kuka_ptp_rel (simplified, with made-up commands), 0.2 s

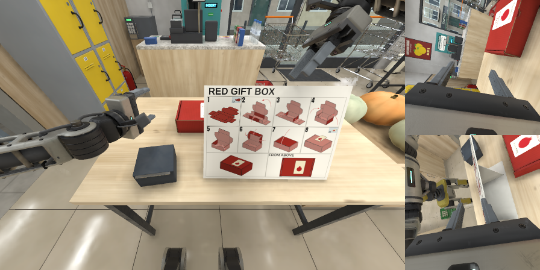R joints 113 39 -108 49 149 -114 -58, 479 -252 308, -39 57 -72, 88 -2 -48, 40. L joints 66 67 -82 134 -5 -51 -1, 502 177 197, 94 -27 -20, -20 0 -98, 80. Torso joints 363. Base. Head 0 45. Camera 121 0 438, 71 0 -71, 0 -100 0

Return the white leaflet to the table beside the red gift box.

R: PTP_REL {A1 6.27, A2 7.81, A3 -1.67, A4 15.91, A5 -1.33, A6 4.76, A7 4.72}
L: PTP_REL {A1 -0.11, A2 0.02, A3 -0.03, A4 -0.02, A5 -0.19, A6 0.04, A7 0.10}
